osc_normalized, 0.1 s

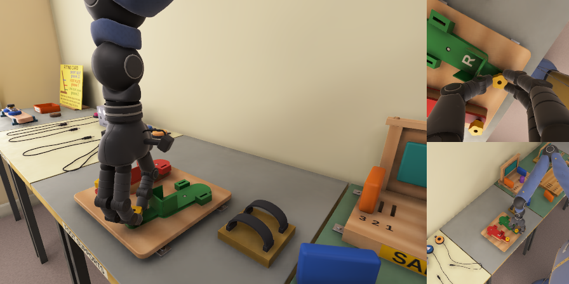R 516 -262 835, -1 0 -100, -100 -6 1, 19, tips 0 -21 175, 15 19 177, -15 24 178. Camera 204 -547 1112, 88 34 -34, 36 -93 0

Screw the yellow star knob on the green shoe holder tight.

[-0.004, -0.004, 0.001, -0.006, -0.005, -0.269, 0.93, 0.000, 0.000, 0.000, 0.000, 0.000, 0.000, 0.000, 0.000, 0.000]
